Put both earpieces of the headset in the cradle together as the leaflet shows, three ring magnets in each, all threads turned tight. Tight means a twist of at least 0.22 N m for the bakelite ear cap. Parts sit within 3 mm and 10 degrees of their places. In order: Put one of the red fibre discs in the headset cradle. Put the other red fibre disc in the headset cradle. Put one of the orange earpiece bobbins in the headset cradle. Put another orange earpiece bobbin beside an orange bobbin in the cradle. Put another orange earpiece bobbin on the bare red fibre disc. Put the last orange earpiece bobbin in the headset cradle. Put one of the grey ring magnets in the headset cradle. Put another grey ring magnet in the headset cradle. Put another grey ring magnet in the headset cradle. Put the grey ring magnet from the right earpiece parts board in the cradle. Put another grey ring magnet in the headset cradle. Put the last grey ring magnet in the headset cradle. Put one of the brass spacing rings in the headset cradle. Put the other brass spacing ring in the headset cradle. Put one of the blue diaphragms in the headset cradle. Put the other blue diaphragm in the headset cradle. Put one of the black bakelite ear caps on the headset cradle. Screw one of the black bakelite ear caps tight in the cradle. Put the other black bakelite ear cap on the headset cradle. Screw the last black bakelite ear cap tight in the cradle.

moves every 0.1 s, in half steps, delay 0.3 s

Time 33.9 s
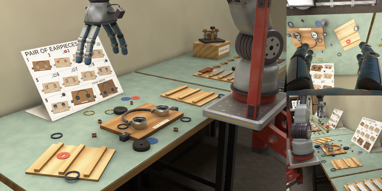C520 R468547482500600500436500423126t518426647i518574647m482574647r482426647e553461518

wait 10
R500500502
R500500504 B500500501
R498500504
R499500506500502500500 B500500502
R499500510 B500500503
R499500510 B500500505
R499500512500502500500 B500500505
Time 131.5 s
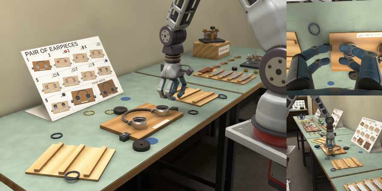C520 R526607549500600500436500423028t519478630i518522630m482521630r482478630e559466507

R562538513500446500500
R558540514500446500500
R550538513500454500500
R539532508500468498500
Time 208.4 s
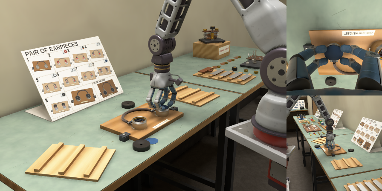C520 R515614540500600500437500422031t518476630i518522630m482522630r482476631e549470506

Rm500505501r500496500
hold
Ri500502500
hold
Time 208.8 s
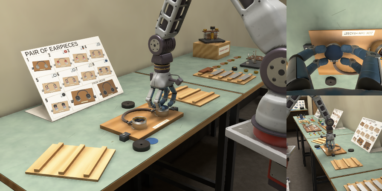C520 R515614540500600500437500422034t518474630i518524630m482524630r482476630e549470506

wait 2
R500494498t500499500i500501500m500501500r500499500
R497486494t500495500i500504500m500505500r500495500
R491474477500502500500t500492504i500508504m500508504r500492504
R483464456500504500500t500493505i500507505m500508505r500492505
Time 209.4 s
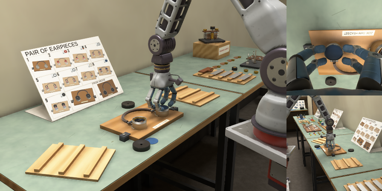C520 R515614540500600500437500422039t518473631i518528631m482527630r482473630e549470506

R474470426500508500500i500505504
R468482405500512500500r500498502
R463494395500514500500
R465504395498516500500
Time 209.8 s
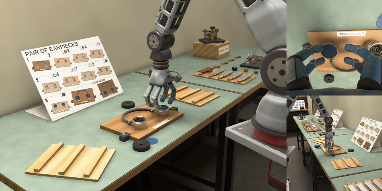C520 R513608535500600500436500423053t518466634i518534634m482534634r482466634e551466500

R465514395498516500500
R463518397498516500500
R465526399498514500500
R468532407498512502500
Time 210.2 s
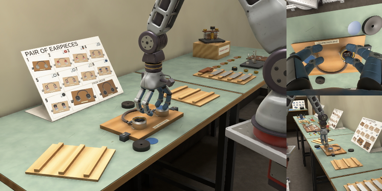C520 R505607513500600500428500431055t518465636i518536636m482536635r482464636e547463488

R473536422498510500500
R478536442500508500500
R486532463
R494524481
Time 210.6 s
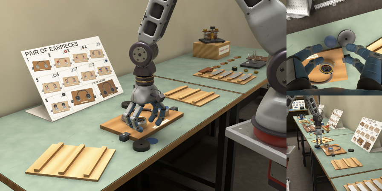C520 R497613490500600500420500439056t518464636i518536636m482536635r482464636e537467476

R497514494
R500506498
R500502500
hold
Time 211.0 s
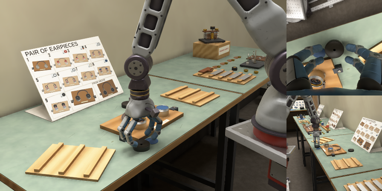C520 R495619483500600501419501442056t518464636i518536636m482536635r482464636e532470474

hold
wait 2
R500504502
R502508502
R502514502
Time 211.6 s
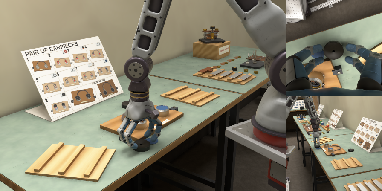C520 R494619483500600500419500442056t518464636i518536636m482536635r482464636e531470474

R502518500
R500518500
R500514500
R500508500
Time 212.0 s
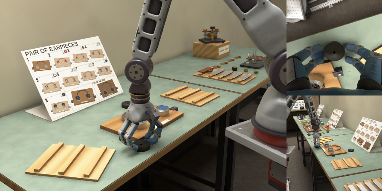C520 R495622483500600500419500441056t518464636i518536636m482536635r482464636e529472475

R500504500
Rr500500501
hold
Rt500501498i500498498m500498498r500502498
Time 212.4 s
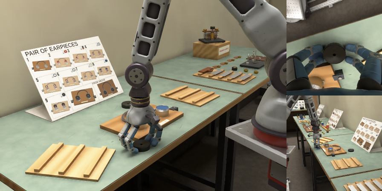C520 R495624483500600500419501441056t518464636i518536636m482536635r482464635e528473475

Rt500505495i500495495m500494495r500505496
hold
Ri500496497m500495497r500505497
Ri500497499m500497499r500504499
Rt500499503r500502499
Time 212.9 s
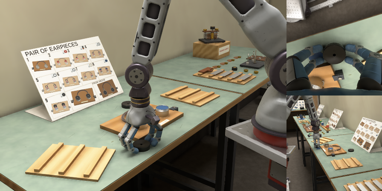C520 R495624483500600500419501441052t518466634i518534634m482534634r482466634e528474475

Rt500502503i500493498m500493498r500506498
Rt500506501i500488496m500488496r500512496
Rt500507499m500488496r500513496
Rt500507498
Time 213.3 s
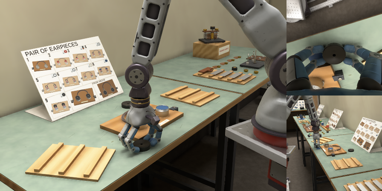C520 R495624483500600500419500441046t518468633i518530631m482530631r482469631e528474475

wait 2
R500494500
R498488496
R491478487
R485476473
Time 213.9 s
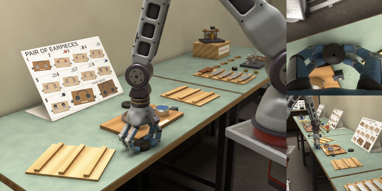C520 R495624483500600500419500441044t519469634i518529631m482529630r482469631e528474475

R480492464
R478512460
R480520468
R488518479498500500500
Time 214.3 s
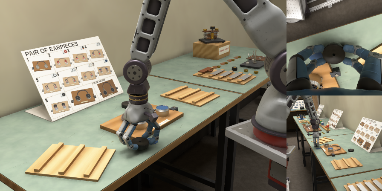C520 R493620480500600500419500441044t519469634i518529631m482529630r482469631e530471473

R495512490
R498506496
hold
Rt500506497i500492498m500492498r500510497
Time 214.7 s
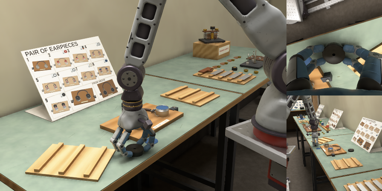C520 R489624473500600500419500441044t519469634i518529631m482529630r482469631e525474469

Rt500502499i500497499m500497499r500504499
Rt500500501i500501500m500501500r500499500
Rt500499502
Rt500498503i500501500m500501500r500498500
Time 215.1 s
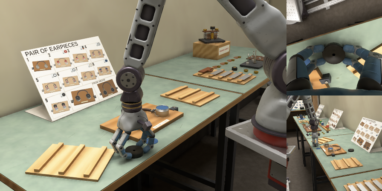C520 R489624473500600500419500441044t519469634i518529631m482529631r482470631e525475468

Rt500498503i500501500m500501500
Rt500499501i500502500m500502500r500498501
hold
Ri500501500
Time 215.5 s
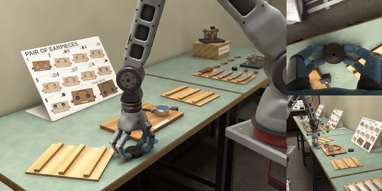C520 R489624473500600500419500441046t519468635i518530631m482530631r482468631e525475468

Rt500499500
hold
Rt500500499
Rt500500498
R500498500t500500499
R500492500i500502502m500502502r500499501
R502484504t500501497i500499500m500499500r500502499
R512468515500494500500i500497499m500497499r500503499
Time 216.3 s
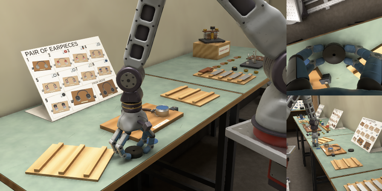C520 R489624473500600500419500441048t519468635i518532631m482532631r482467632e525475468

R524456532500488500500t500504497i500492497m500492497r500508498
R540470552500478500500t500501498i500499499m500499499r500502499
R550492567500470500500t500503498i500497499m500497499r500504498
R549508565500472500500t500499500i500503501m500503501r500498500
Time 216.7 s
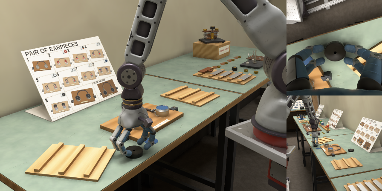C520 R491619475500600500421500439046t519469632i518530631m482531631r482468632e531470470

R542518554502478500500t500499500r500498500
R530522539502488500500
R519520524
R507512511500498500500
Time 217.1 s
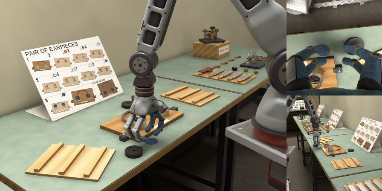C520 R500618488500600499434499425042t519470630i518528630m482529630r482471630e535468479

R502506504
hold
hold
hold
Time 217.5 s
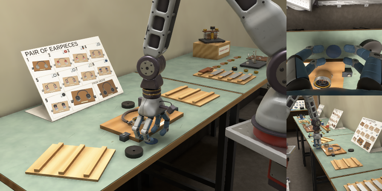C520 R504621493500600500437499422045t519469631i518530631m482530631r482470631e534470482

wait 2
R500502500
R500506502
R498510502
R498510502
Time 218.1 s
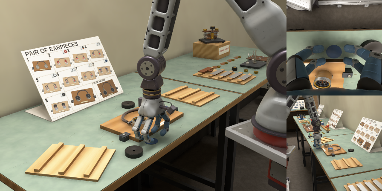C520 R504622493500600500437500422045t519469631i518530631m482531631r482470631e534470482

R500510500
R500508500
R500510500
R500510500
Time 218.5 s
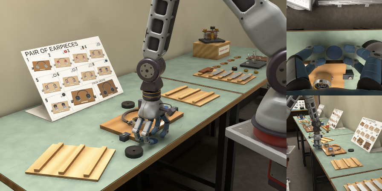C520 R504623493500600500437500422045t519469631i518530631m482531631r482470631e533471483

R500510500
R500510500
R500500500
hold
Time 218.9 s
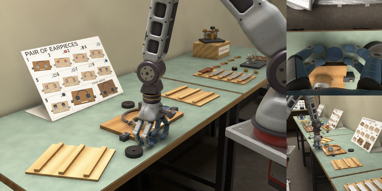C520 R504626493500600500437500422045t519469631i518530631m482531631r482470630e531473483

hold
hold
hold
hold
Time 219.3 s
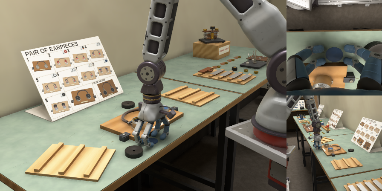C520 R504626493500600500437500422045t519469630i518530630m482531631r482469630e531473483

Rt500503500i500499500m500499500r500501500
Rt500506500i500495500m500495500r500505500
Rt500509500i500492500m500492500r500508500
Rt500511500i500489500m500489500r500511500
Rt500509500i500489500m500489500r500511500
Rt500496499i500499499m500498499r500501499
Rt500497498i500498497m500496497r500503497
Ri500498497m500496497
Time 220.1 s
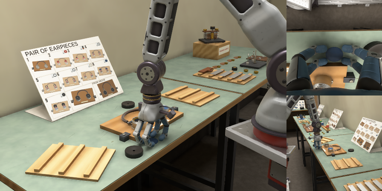C520 R504626493500600500437500422030t519478630i518524631m482525631r482476630e531473483

Ri500499499m500497498r500503498
Ri500498500r500504499
hold
hold
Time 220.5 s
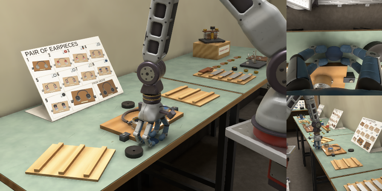C520 R504626493500600500437500422030t519476630i518522630m482524630r482475630e531473483

hold
hold
R500494500i500499499
R500484500
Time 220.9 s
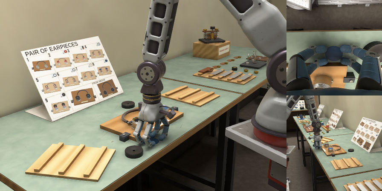C520 R504626493500600500437500422030t519476629i518522630m482523630r482475631e531473483

R498462504
R493440511
R481422528
R469418546
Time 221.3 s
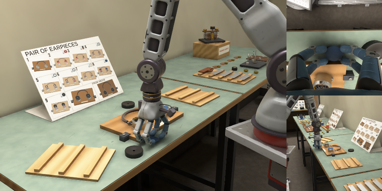C520 R504622494500600500437500422030t519476629i518522630m482523630r482475631e534470482

R459432563
R451456572
R453480569
R462496558
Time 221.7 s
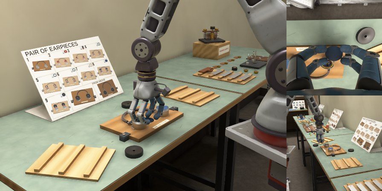C520 R498605503499600500437499422030t519476629i518522629m482523630r482475631e544463482

R474508541502502500500
R486512524
R493510511
R498506504
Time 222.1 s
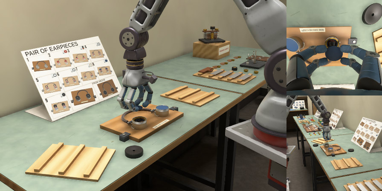C520 R490603514500600499437499422030t519476629i518522629m482523630r482475631e542466487

R500502500
hold
hold
hold
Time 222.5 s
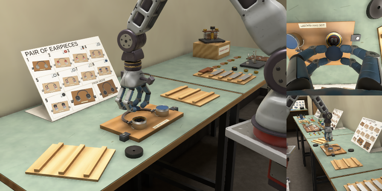C520 R489605517500600500437500423030t519476629i518522629m482523630r482475631e540468489

hold
R504502498
R507506493
R513514489
R518520484
R518528484
R513532489
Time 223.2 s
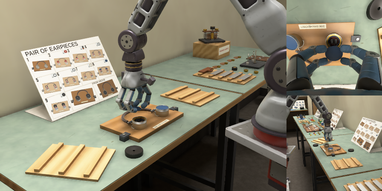C520 R490606516500600500437500423030t519476629i518522629m482523630r482475631e540468489

R508528495
R502518498
R500510500
hold
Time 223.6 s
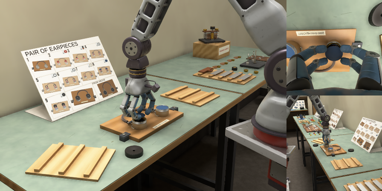C520 R493612513500600500437500423030t519476629i518522629m482523630r482475631e538470489

hold
hold
Ri500501500m500499500r500503499
Rt500498501i500503501m500502500r500499500
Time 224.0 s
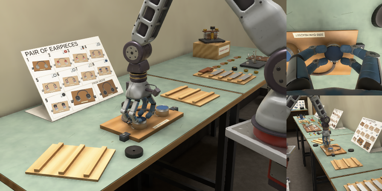C520 R493614513500600500436500423030t519476629i518522629m482523630r482475631e537471490

Rt500497501i500506501m500504501r500497500
Rt500497501
hold
Rr500498500
Rm500501500
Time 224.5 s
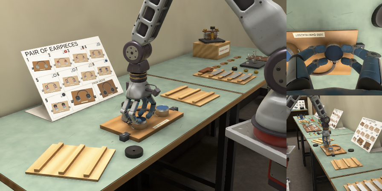C520 R493614513500600500436500423036t519474630i518525630m482526630r482474631e537471490

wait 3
R500494498t500497500i500503500m500503500r500497500
R499486494500498500500t500493503i500507503m500507503r500494503
R498472478500492500500t500493504i500508505m500508505r500493505
R495462458500482500500t500495504i500506505r500494505
R493468434500468500500r500497503
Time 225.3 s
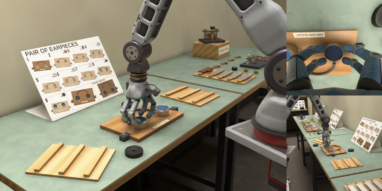C520 R493613512500600500437500423042t519471631i518529630m482529631r482471631e538470489

R491486418500454500500
R490504411500446498500
R491514413500444498500
R491524416498446500500t500499501
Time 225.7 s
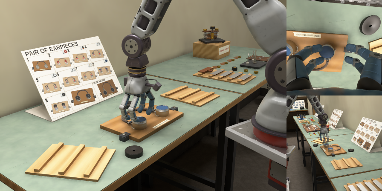C520 R492607504500600500448500415055t519465635i518536636m482536636r482464636e541466483

R494532422498450500500
R493538434500460500500
R494540448500470500500
R497534468498484500500
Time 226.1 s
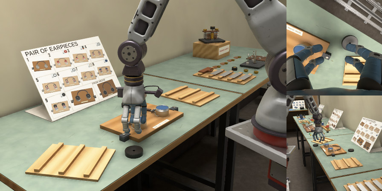C520 R490609485500600500486500401056t519465635i518536636m482536636r482464636e537466473

R498528484498494500500
R500516496
R500508500
hold
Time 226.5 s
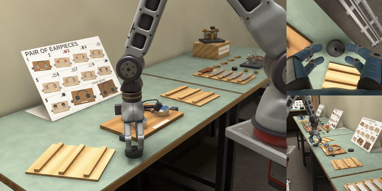C520 R489618474500600500509500400056t519464636i518536636m482536636r482464636e529471468

hold
hold
hold
hold
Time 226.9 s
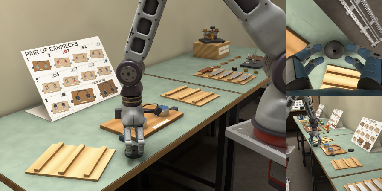C520 R489620473500600500510500400056t519464636i518536636m482536636r482464636e529472468

R500502500
R500506500
R500514500
R502520500
R502520500
R500514500
R500508500
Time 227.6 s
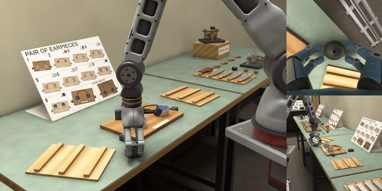C520 R489622473500600500510500400056t519464636i518536636m482536636r482464636e527473468

R500504500
hold
hold
Rt500504495i500496495m500496495r500504495
